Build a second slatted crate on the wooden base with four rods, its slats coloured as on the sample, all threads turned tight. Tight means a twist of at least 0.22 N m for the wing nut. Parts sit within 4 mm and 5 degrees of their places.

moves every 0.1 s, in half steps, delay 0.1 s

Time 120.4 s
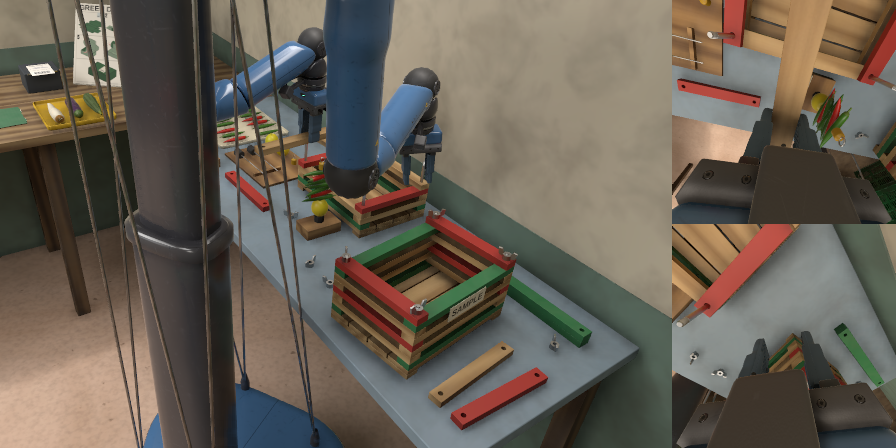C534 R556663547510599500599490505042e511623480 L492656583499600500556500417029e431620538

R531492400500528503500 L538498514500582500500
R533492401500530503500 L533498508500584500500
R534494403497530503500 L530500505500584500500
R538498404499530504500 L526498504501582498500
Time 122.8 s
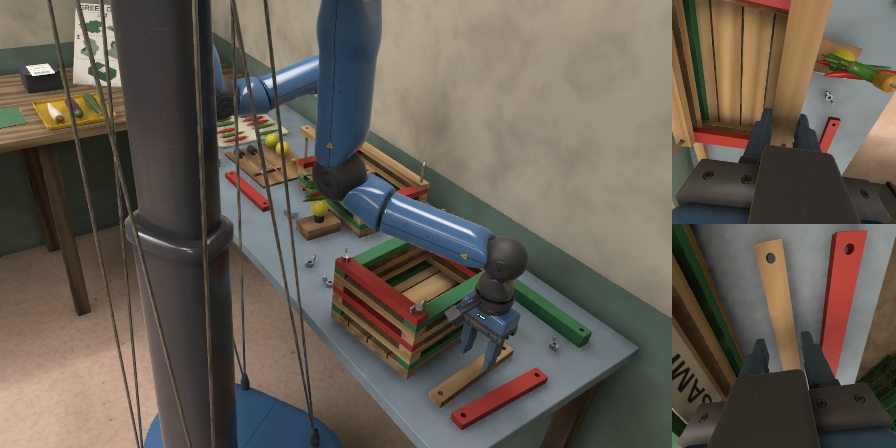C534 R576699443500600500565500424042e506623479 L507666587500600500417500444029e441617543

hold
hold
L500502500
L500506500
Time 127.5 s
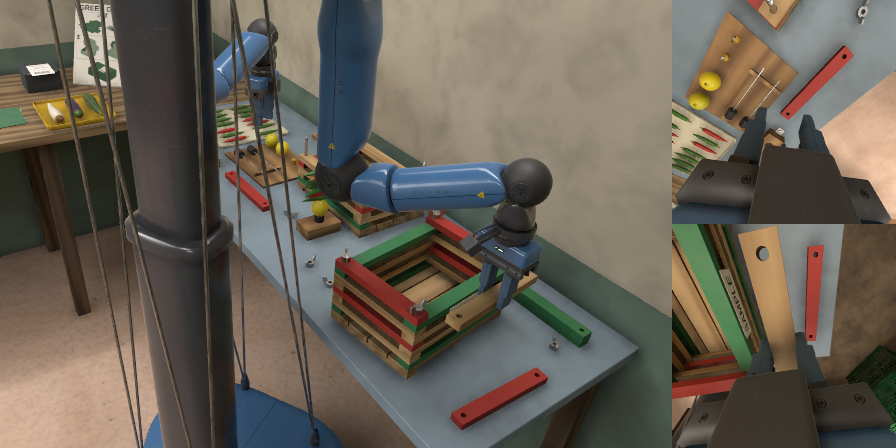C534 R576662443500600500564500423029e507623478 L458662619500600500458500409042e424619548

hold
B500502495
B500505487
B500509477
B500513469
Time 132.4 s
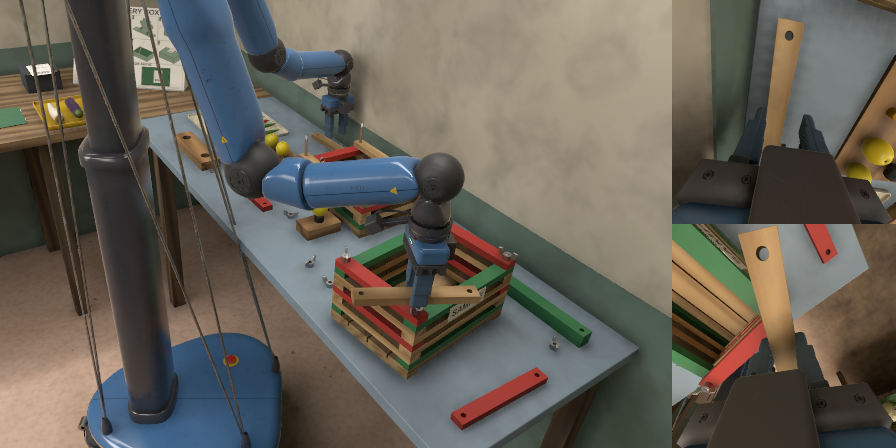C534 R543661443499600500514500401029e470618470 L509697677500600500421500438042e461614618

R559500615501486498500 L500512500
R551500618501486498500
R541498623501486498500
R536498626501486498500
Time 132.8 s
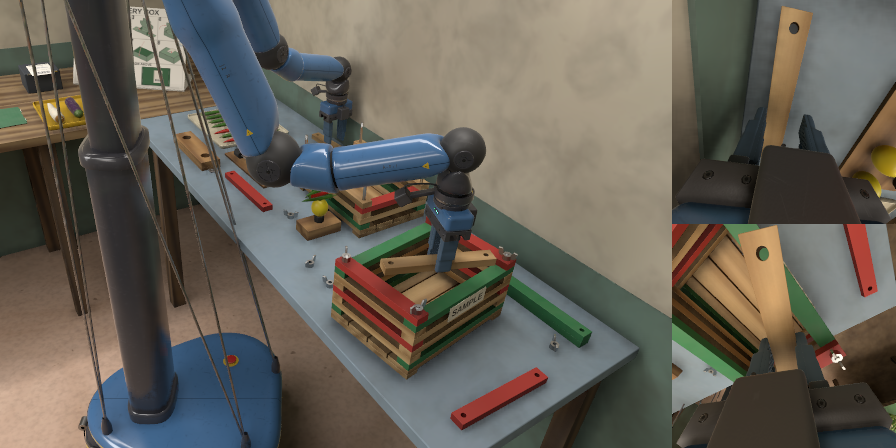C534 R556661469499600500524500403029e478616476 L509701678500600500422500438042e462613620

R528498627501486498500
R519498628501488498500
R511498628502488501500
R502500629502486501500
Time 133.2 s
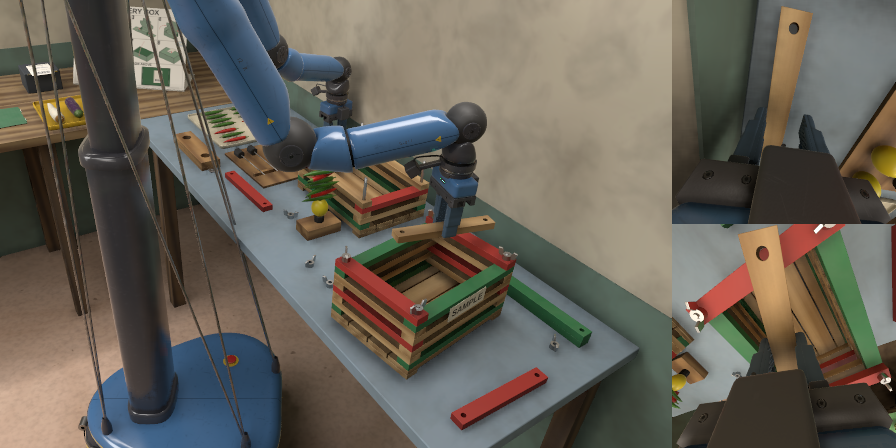C534 R562661497500600500534500406029e484613486 L509701678500600500422500438042e462613620

R495500628501488498500
R488498630501488498500
R481500629503488500500
R474502625502488501500
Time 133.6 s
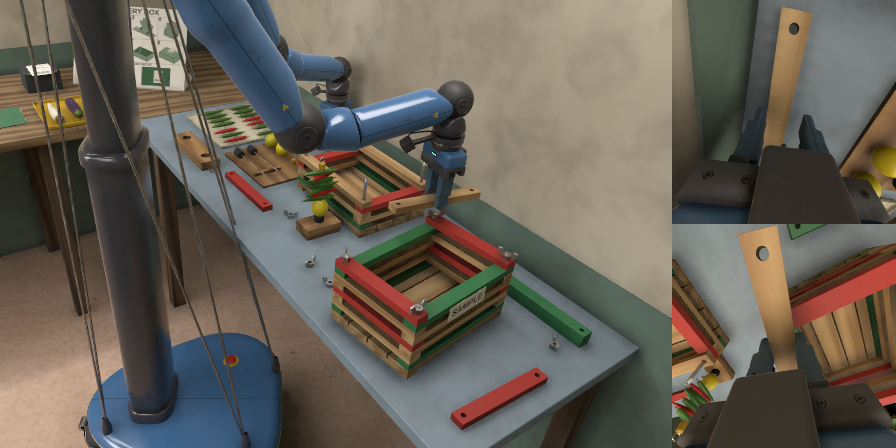C534 R561661526500600500543500410029e487609497 L509701678500600500422500438042e462613620

R465506623500488500500
R459508621501488498500
R457508611503490500500
R457510598502490501500
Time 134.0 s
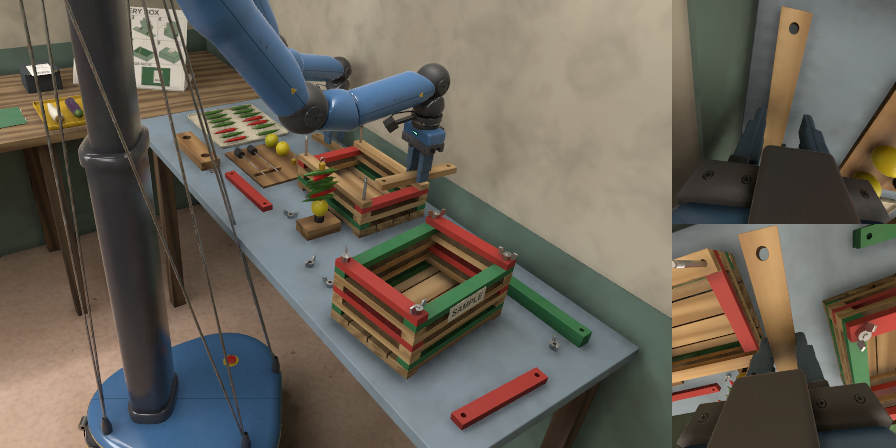C534 R554662554500600500552500414029e487605510 L509701678500600500422500438042e462613620

R464512575500492500500
R475514550500496500500
R488512524
R496506507503498500500
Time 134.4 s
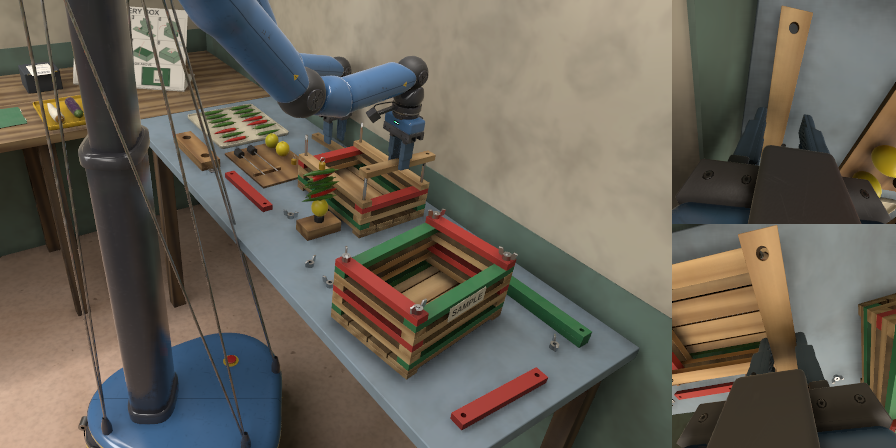C534 R546665572500600499556500417029e486601519 L509701678500600500422500438042e462613620

R500502500
R500500497500500500500
hold
hold
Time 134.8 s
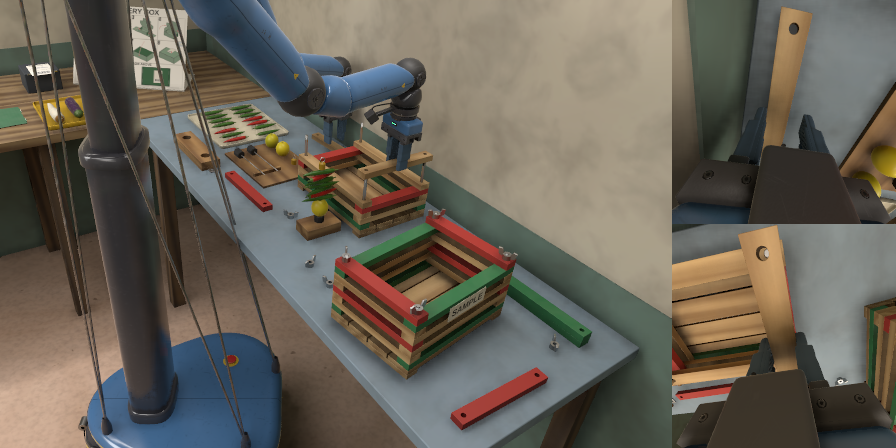C534 R545666573499600500557501418029e486601519 L509701678500600500422500438042e462613620

hold
hold
R503502500
R503506500
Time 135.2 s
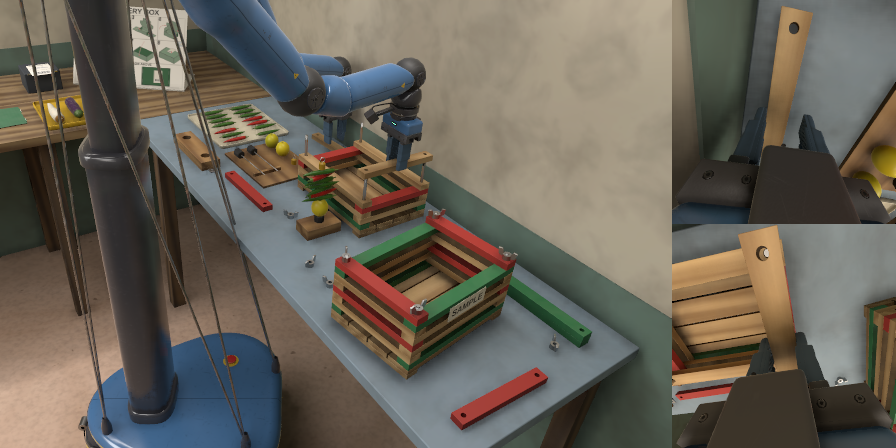C534 R545666573499600500557500418029e486601519 L509701678500600500422500438042e462613620

R501512498
R500520500
R500522500
R500518500
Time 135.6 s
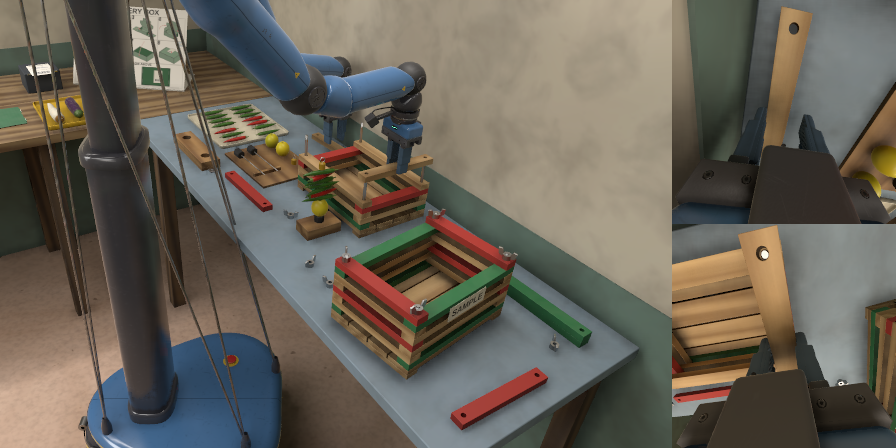C534 R546669573499600500557501418029e487600520 L509701678500600500422500438042e462613620

R498510499
hold
hold
hold
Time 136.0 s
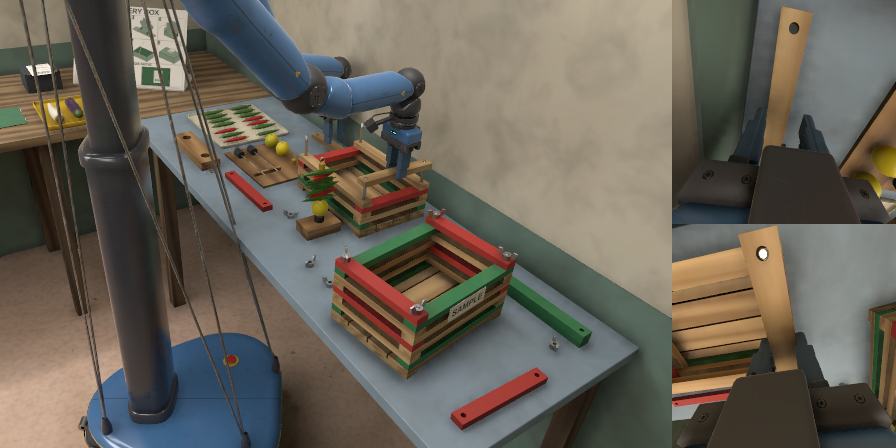C534 R546672573500600500557501418029e487600520 L509701678500600500422500438042e462613620

R500510500 L502502501
R500520500 L503504503
R500532500 L503508503
R500542500 L503512503
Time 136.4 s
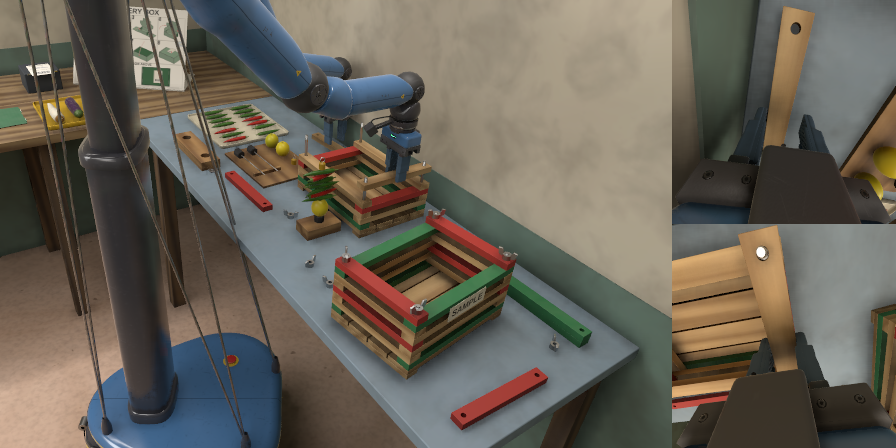C534 R546675573499600500557500418029e488600520 L509702678500600500422500438042e462613620

R500536500 L503520503
R500524500501500498513 L503526503
R500512500 L500524500
R500504500 L500514500500500500460
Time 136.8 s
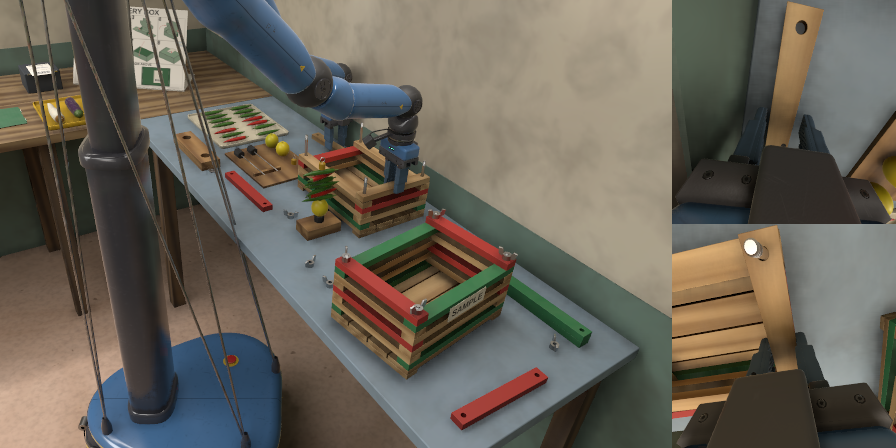C534 R546683573500600500557501418029e489597522 L510707679500600500422500438042e465611624

L498508499500500500460
L500504500500500500460
hold
L500500500500500500470
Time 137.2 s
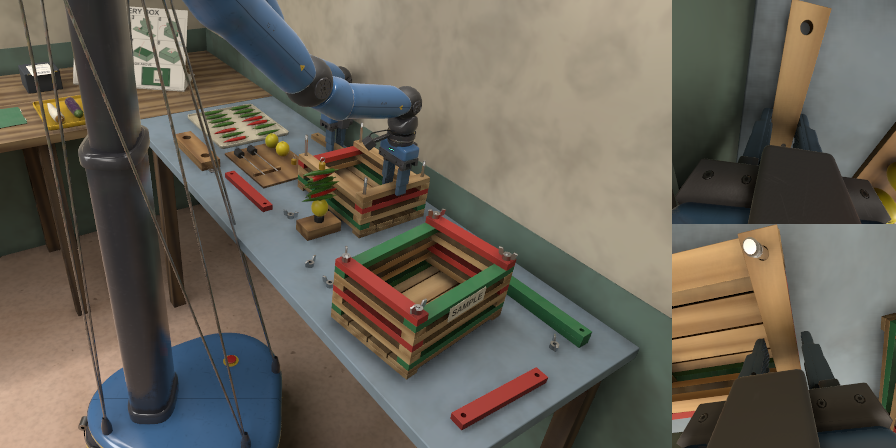C534 R546683573500600501557501418042e490597522 L510709679500600500422500438029e466609625

hold
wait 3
R500490500 L500486500
R500476500 L500470500
R500454500 L498446499
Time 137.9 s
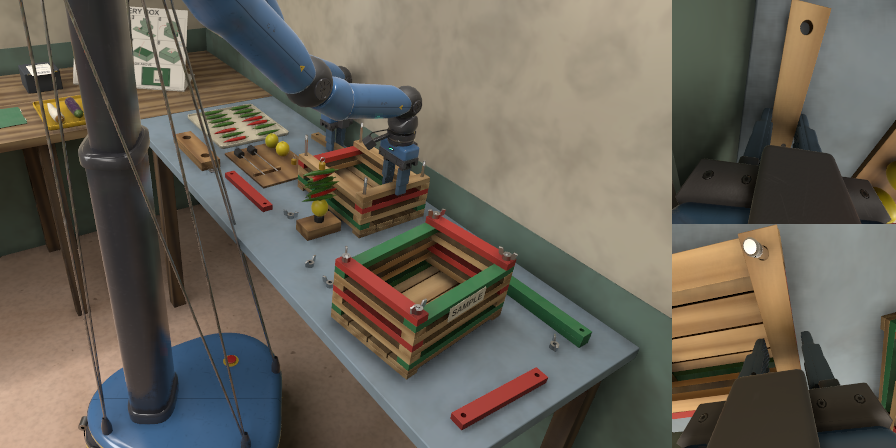C534 R546682573500600501557501418042e489598522 L510708679500600500422500438029e466610624

R498438499 L495426493
R498432499 L488408487
R498434499 L481398479
R498450499 L475396471
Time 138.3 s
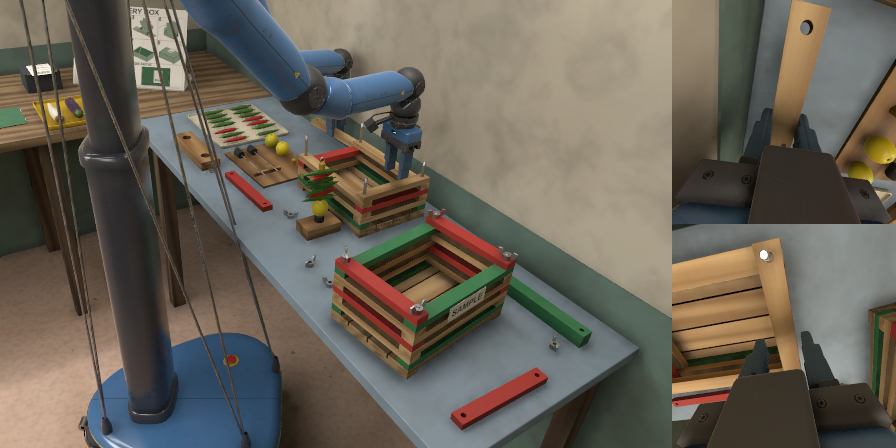C534 R546670573500600501557501418042e487601519 L509692677500600500422500438029e460615617

R500470500 L472400465
R500486500 L472410465
L475424471
L483448480
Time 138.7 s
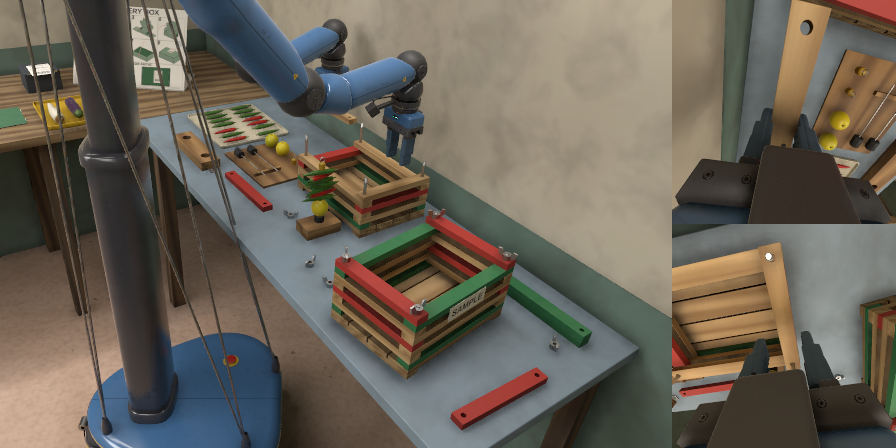C534 R546662573500600501557501418042e486601519 L503670670500600500422501438029e453619608

L489468488
L495484493
hold
hold
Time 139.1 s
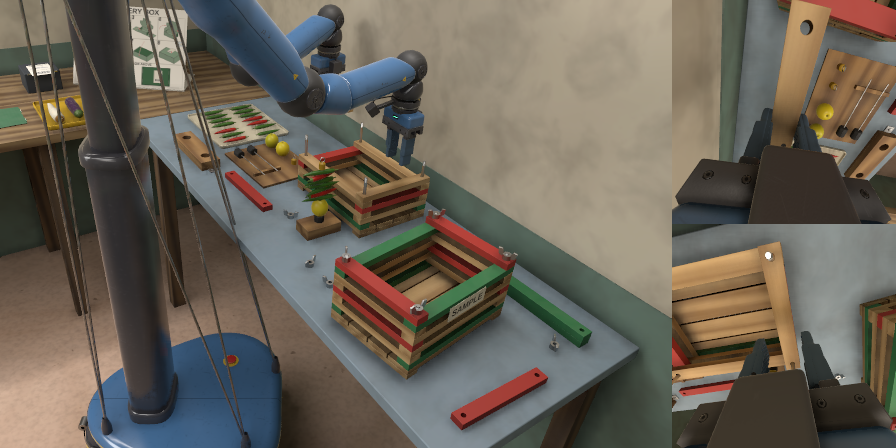C534 R546662572500600501557501418042e486601519 L500662667500600500422500438029e451620606

hold
hold
B500497506
B501493516
B503488527
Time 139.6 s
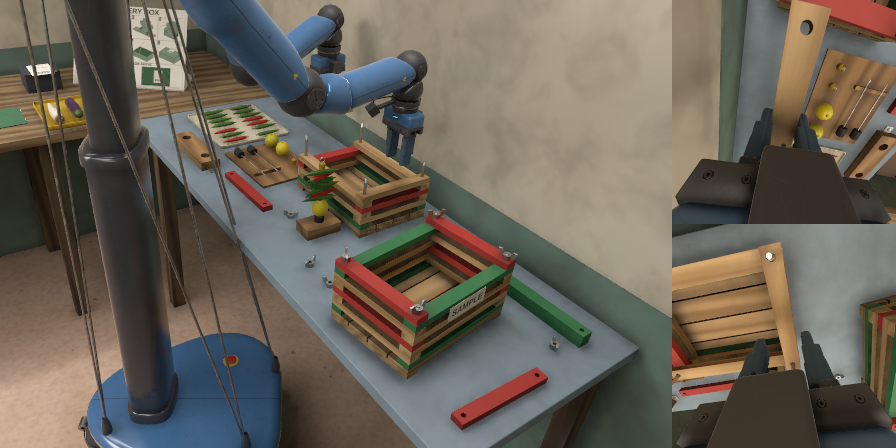C534 R546662573500600501557501418042e486601519 L500662667500600500422500437029e451620606

B504484537
B504479547
B505475555
B506472563
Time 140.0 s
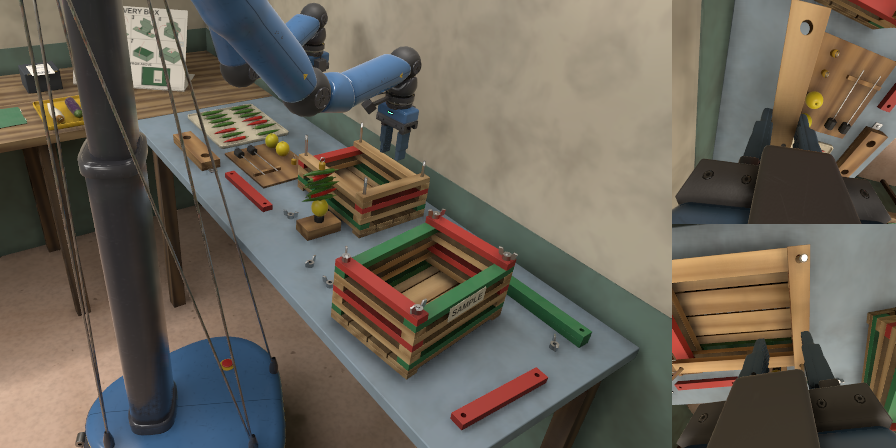C534 R542662580500600501566501425042e489601520 L486662669500600500429500429029e444620603

B507471568
B507469573
B508467575
B508467576
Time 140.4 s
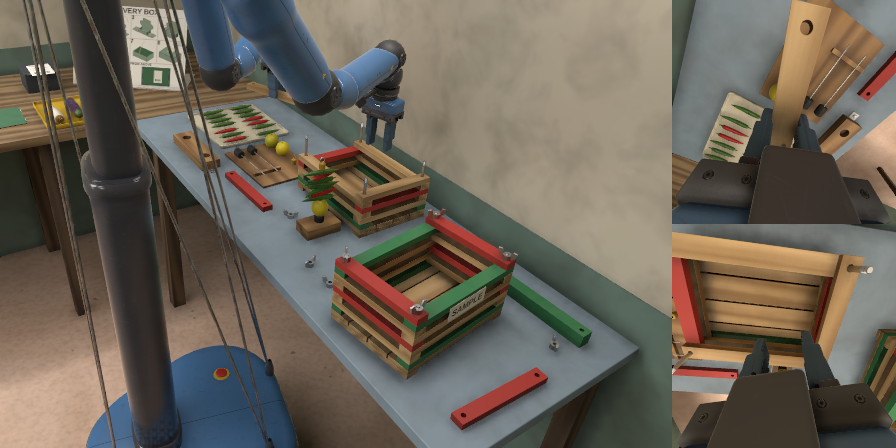C534 R534662592500600501580501440042e494601522 L460662667500600500446500416029e433620593

B508467575
B508469573
B507470569
B506473563
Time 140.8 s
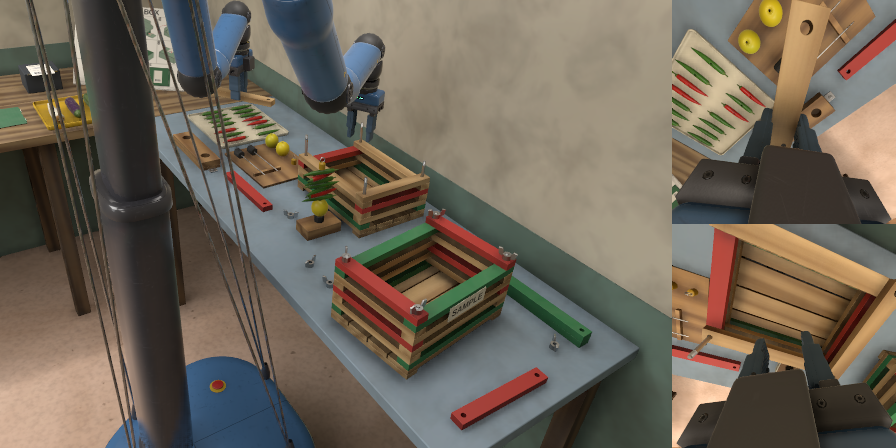C534 R522662603500600500592501461042e500601526 L433662658500600500467500406029e424620581

B505476556
B505479548
B503483539
B502488529
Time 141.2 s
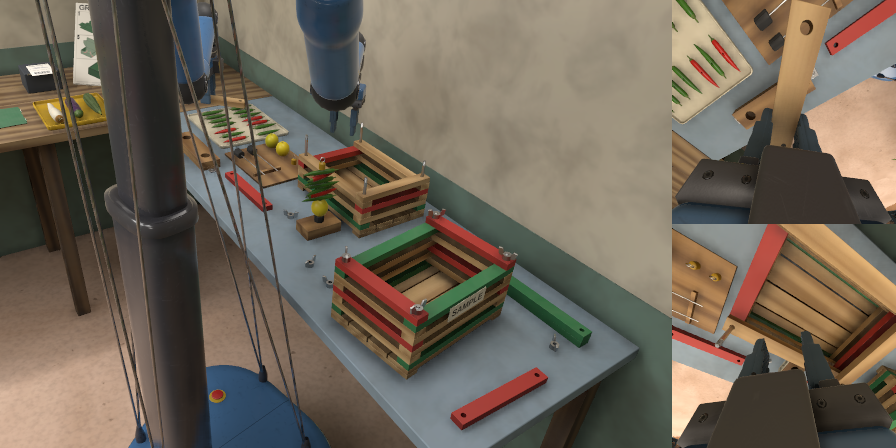C534 R511662609500600500597501478042e503601529 L414662648500600500484500401029e419620570

B501493518
hold
hold
hold
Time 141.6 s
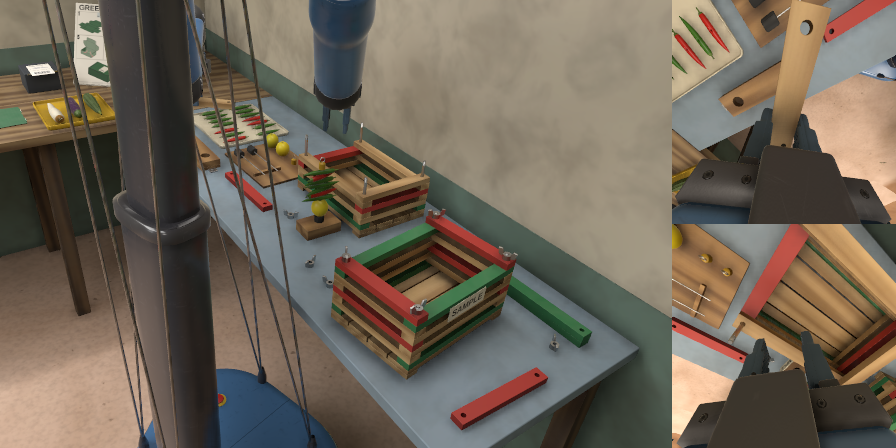C534 R507662611499600500599501484042e504601531 L408662644500600500490500400029e417620566

hold
hold
hold
R510502488500506500500 L514498496500498500500
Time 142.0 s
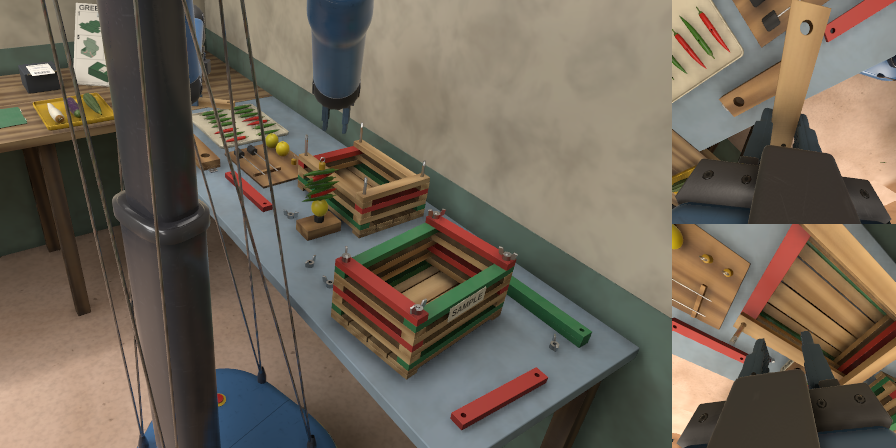C534 R507662611500600500599501483042e504601531 L408662644500600500490500401029e417620566

R524506476500514500500 L532500493500494500500
R541512456500526500500 L559500490500488500500
R558516439500536500500 L584500485500482500500
R575520422500546500500 L605500480500480500500
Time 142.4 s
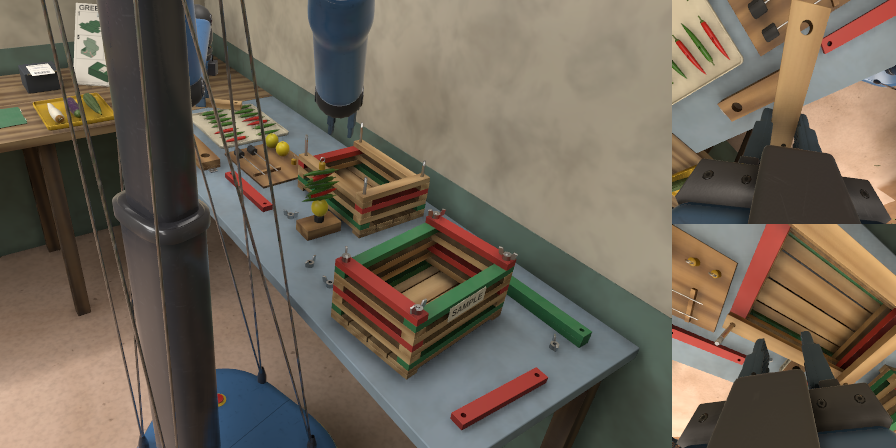C534 R512663606500600500596500472042e506606526 L415662643500600500495500400029e419620565

R584524412500552500500 L617500477501478498500
R587526409500554500500 L623500477500476497500
R587524409500554500500 L623500477498474499500
R586524410498552499500 L622500479498474499500
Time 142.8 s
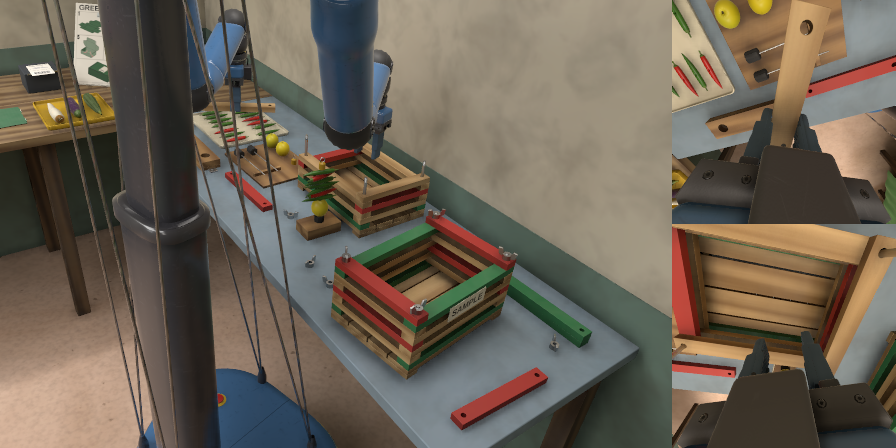C534 R530669587499600501579501438042e511615509 L440662639500600500512500401029e424621562

R586524410497552500500 L623502480500476497500
R586524410498554499500 L623502480501476498500
R587524409498554499500 L623500480500474500500
R587524409500554500500 L623500480498474499500
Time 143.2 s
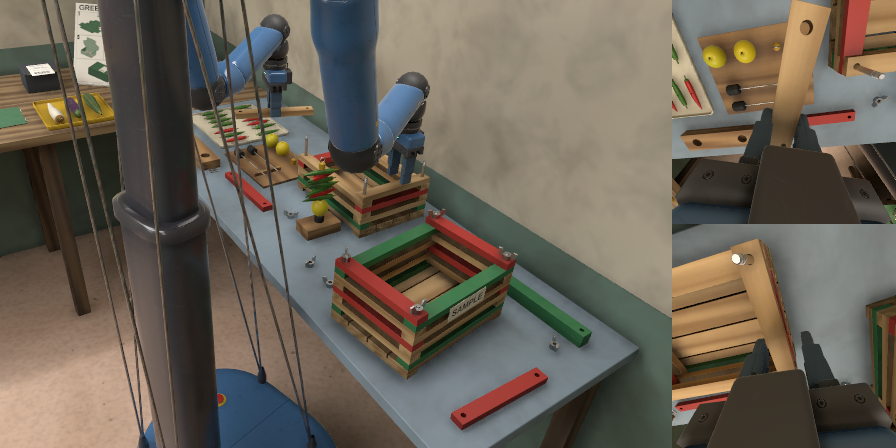C534 R550674567500600501547501412042e514619496 L468663634500600500531500405029e432620564

R589524410500554500500 L623500480500476497500
R587526409498554499500 L615502480500478497500
R586526410498554499500 L604506484501480498500
R586524410498552499500 L579508489500484500500
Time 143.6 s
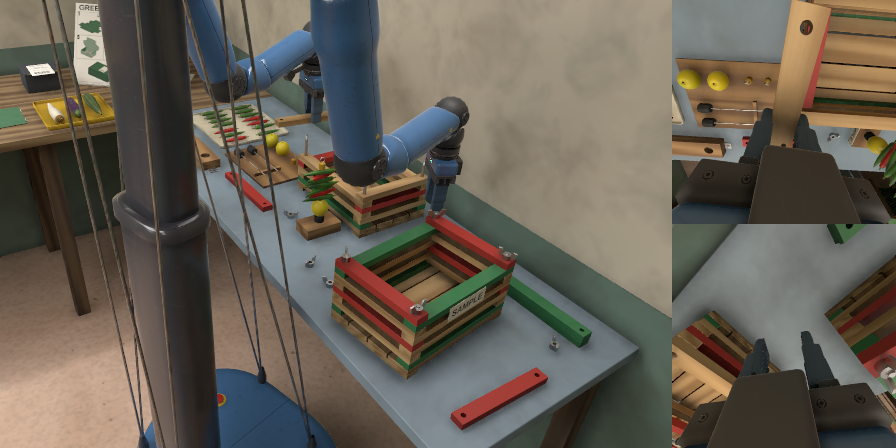C534 R570679547499600501506501400042e516621487 L494663629500600500549500413029e443616569

R587524412498552499500 L552508492498488499500
R589524410498554499500 L527508497
R589524410498554499500 L508506499
R586526410498554499500 L500504500
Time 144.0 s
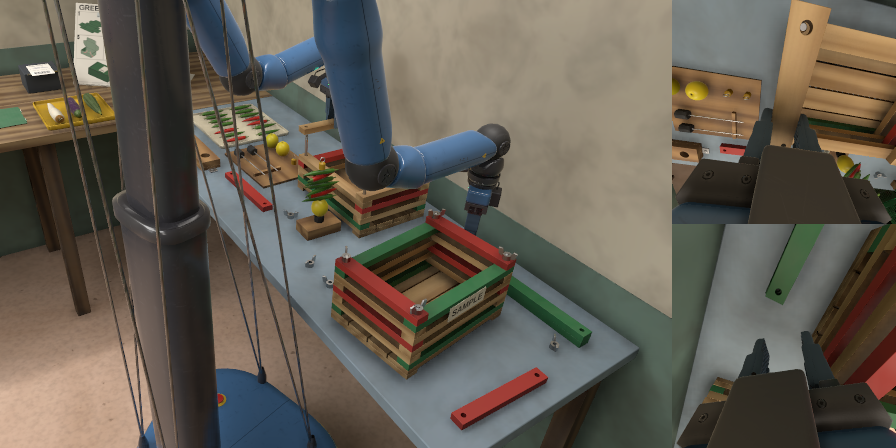C534 R589685527499600501465500406042e522620484 L507665628500600500556500417029e450613572

R587526412498552499500
R583526416498550499500
R575526425498544499500
R557526443500534500500
